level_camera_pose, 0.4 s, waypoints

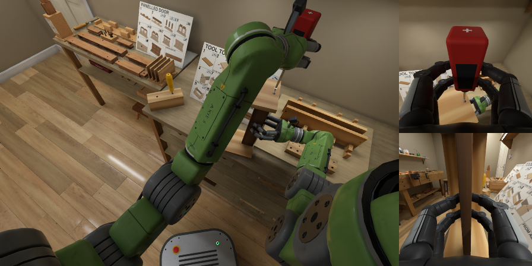R 226 603 446, -95 0 33, 33 0 95, 9, tips 18 -12 145, 18 13 146, -18 13 146, -18 -12 145. L 244 264 442, 63 35 69, 74 0 -67, 35, tips 19 25 146, 18 -25 145, -18 -25 145, -18 25 146. Base. Camera 1558, 0 83 55, 100 0 0
R556651361405500533533500595009t500500500i500500500m500500500r500500500 L561566360563535569574500433035t500500500i500500500m500500500r500500500 B500500500

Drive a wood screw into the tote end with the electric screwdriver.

R557651361405500533533500595000t500535477i500453463m500454464r500546463 L561568360563535569574500433020t500463481i499551467m499549470r499450469
